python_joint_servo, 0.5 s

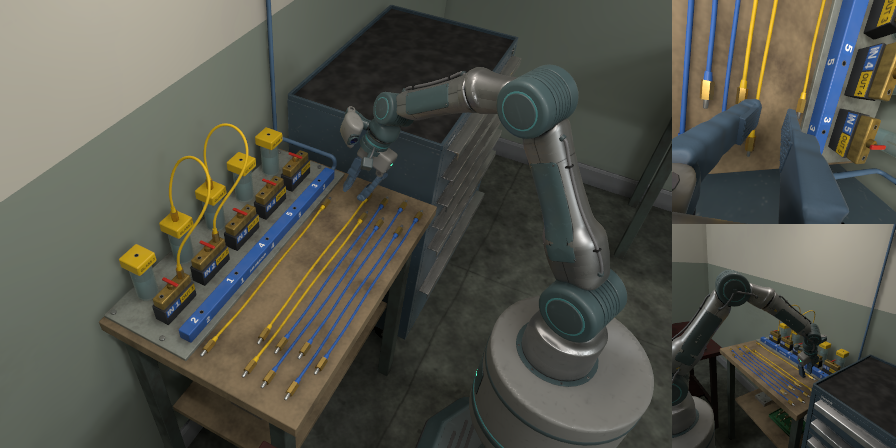R joints 23 27 99 25 43 55, 613 -174 79, 32 17 -93, 94 -12 31, 30. Torso joints 27. Base. Camera 175 866 1051, 30 -65 -70, -90 -44 3
arm.servo_j([0.408, 0.466, 1.726, 0.435, 0.756, 0.962])
arm.gripper.move(0.030)
torso.move(0.027)
base.move(0.000, 0.000, 0.000)

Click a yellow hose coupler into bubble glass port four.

arm.servo_j([0.460, 0.493, 1.693, 0.127, 0.740, 1.076])
